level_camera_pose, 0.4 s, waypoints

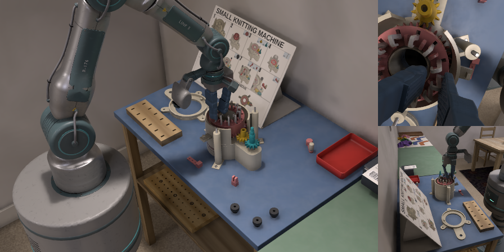R 2 1001 1276, -2 100 0, -81 -2 -58, 20. Base. Camera 1160, -5 63 77, 100 8 0
R501750569498600500419498442020 B500500500

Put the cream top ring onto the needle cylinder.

R500744569498600500419498442060
